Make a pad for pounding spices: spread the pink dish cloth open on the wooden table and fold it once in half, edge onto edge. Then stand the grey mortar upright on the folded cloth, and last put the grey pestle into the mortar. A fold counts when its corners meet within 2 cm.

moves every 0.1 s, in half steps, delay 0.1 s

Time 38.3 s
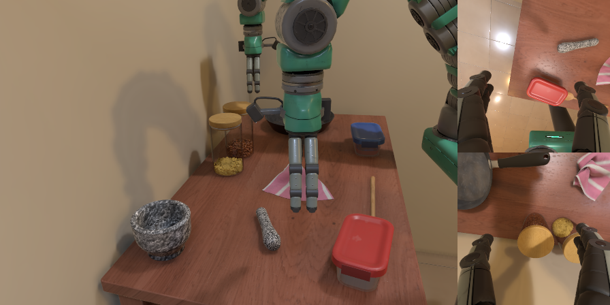C524 R516560534500600500490500401126t500425646i512574647m488574647e574470518 L525564378500600500510500599126t500575645i512426647m488426647e579460378

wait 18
Lt500499500i500501500m500501500
R499504494500502500500t500506500i500494500m500494500 L502502506500506500500t500494500i500506500m500506500
R501508487500504500500t500512500i500489500m500489500 L505504511500512500500t500488500i500512500m500512500
R502514475500506500500t500511500i500489500m500489500 L509510520500522500500t500489500i500511500m500511500
R504520464500508500500t500509499i500490499m500490499 L512514528500532500500t500491500i500511500m500511500
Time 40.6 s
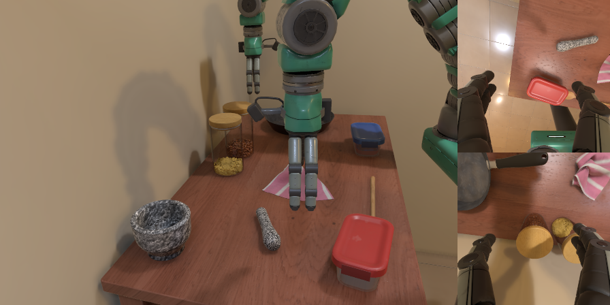C524 R516561532500600500487500401114t500434646i512565647m488565647e574470517 L526565380500600500517500599114t500566646i512435647m488435647e579461379

R503526451500510500500t500507500i500489500m500489500 L516518537500544500500t500493500i500511500m500511500
R503530440500514500500t500506500i500489500m500489500 L520520546500554500500t500494500i500511500m500511500
R504534433500516500500t500506500i500488500m500488500 L522524552500560500500t500494500i500511500m500511500
R505538430500516500500t500506500i500489498m500489498 L523526555502562499500t500494500i500511497m500511497
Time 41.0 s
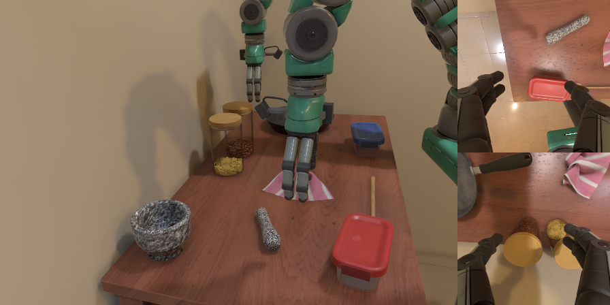C524 R517567521500600500479500402092t500443646i512552647m488552647e573471509 L529569388500600500550500587091t500557646i512448647m488448647e581462383

R503536431498516501500t500507500i500489493m500489493 L523524553500562500500t500493500i500511493m500511493
R505536430498516501500t500508500i500488487m500488487 L523524553500562500500t500492500i500512487m500512487
R506538432500516500500t500509497i500488486m500488486 L523526553502562499500t500491497i500512487m500512487
R505538430500516500500t500509494i500489491m500489491 L525526554502562499500t500491493i500511491m500511491
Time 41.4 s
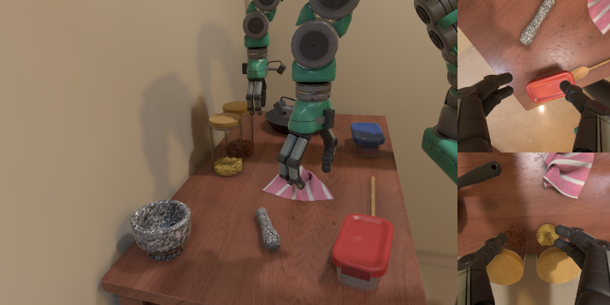C524 R517574507500600500468500405070t500450646i512538640m488538640e572472501 L534573399500600499581501559070t500550646i512462640m488462640e581463387

R505536430498516501500t500509490i500490496m500490496 L523524553500560500500t500491490i500510496m500510496
R504536433498516501500t500510487i500494499m500494499 L521522554500560500500t500490488
R505536430498516501500t500511490i500496500m500496500 L521524554502562499500t500489490
R508538431500514500500t500509494i500498500m500498500 L523524553502562499500t500491494
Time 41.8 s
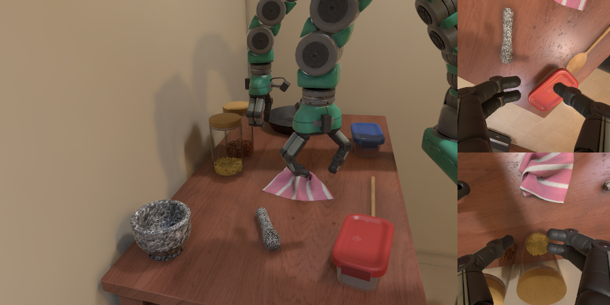C524 R518582492500600500457500410045t500463636i512525631m488525631e570476491 L539579411500600499599500517045t500537636i512475631m488475631e581466392

R506538432500514500500t500507498 L523524553500562500500t500493498e495518515
R503540436498516501500t500505500 L523526553500562500500t500495500e494520518
R502548443498514501500t500497502i500497499m500497499 L525526554502562499500t500503502i500503499m500503499
R504556448500512500500t500503500i500499500m500499500 L525526553502562499500t500498500i500501500m500501500
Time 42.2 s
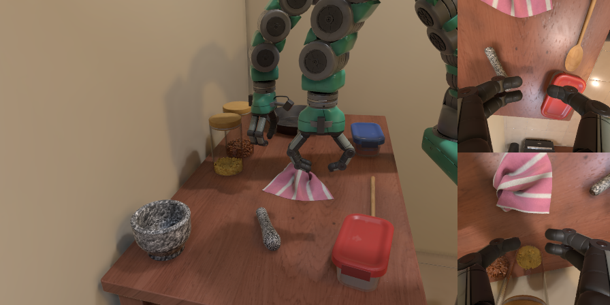C524 R519591478500600500447500415033t500473630i512524631m488524631e568480479 L544584422500600499595500470033t500527630i512476631m488476631e580470396

R504562457500510500500t500503499 L523526553502562499500t500497499
R502564464498508501500i500501500m500501500 L521526554502560499500
R502560475498506501500 L521526554500560500500
R503550481 L520530552500560500500
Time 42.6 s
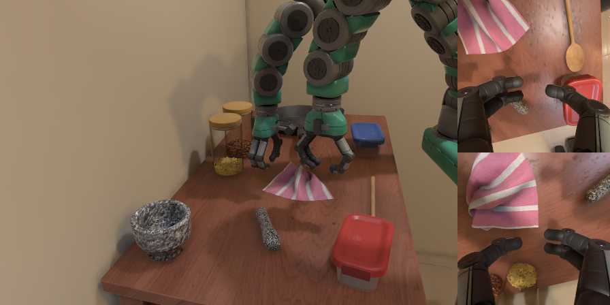C524 R520606467500600500440500420030t500476629i512523631m488523631e562491470 L550591435500600500567500426030t500524630i512478631m488478631e578475405

R501536487500502500500 L521538550502556499500
R501522491 L520546546502552499500
R500510496 L516552539501546502500
L514558533501540502500
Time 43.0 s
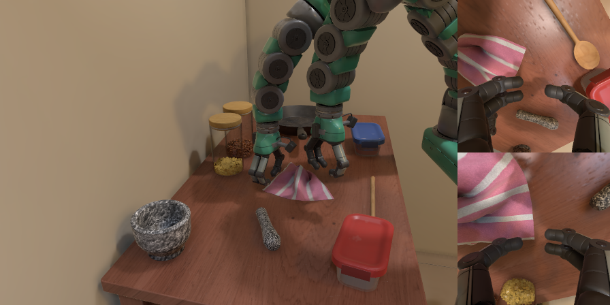C524 R520613465501600500439501421030t500476629i512523631m488523631e560495468 L554600446500600499531499405029t500524629i512478631m488478631e576482414

L512556528502532499500
L509548520502524499500
L505532513501516502500
L504520509501508502500
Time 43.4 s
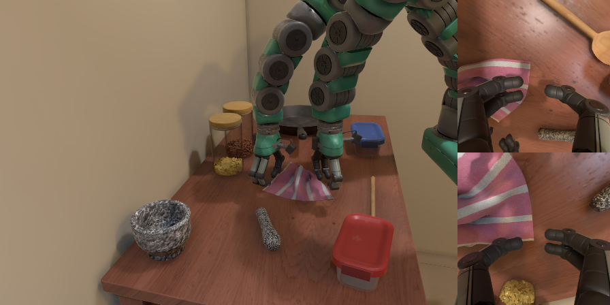C524 R520613465500600500439500421030t500476629i512523631m488523631e561495468 L556610451500600500511500401029t500524629i512478631m488478631e573488419

L502510506502504499500
hold
L500500500500500500500
hold
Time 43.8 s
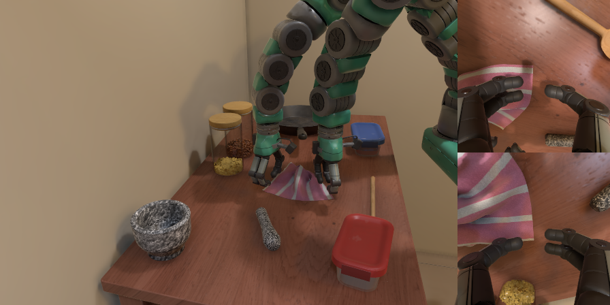C524 R520613465500600500439500421030t500476629i512523631m488523631e561495468 L557613452500600500507500400029t500524629i512478631m488478631e573490421

L500502500
R500508500 L500508500
R498518501 L500518500
R496530502 L497530499
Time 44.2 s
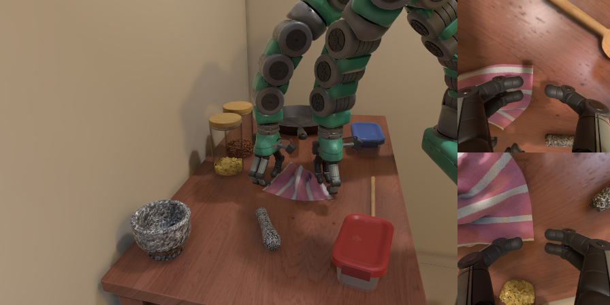C524 R520614465501600500439500421030t500476629i512523631m488523631e560496468 L557614452500600500507500400029t500524629i512478631m488478631e572492422

R496536502 L497536499
R498536501 L500534500
R498530501 L500528500
R500520500 L500518500
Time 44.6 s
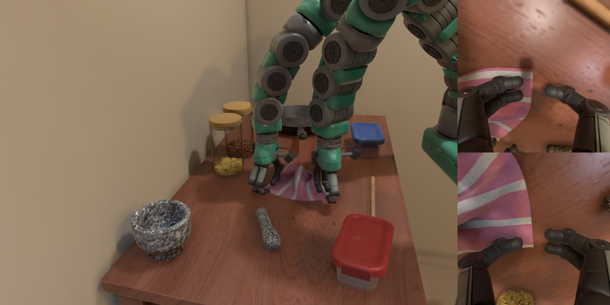C524 R519620465501600500439501421030t500476629i512523631m488523631e557501468 L557621452500600500507500400029t500524629i512478631m488478631e570496425

R500510500 L500512500
R500504500
hold
Li500499500m500499500
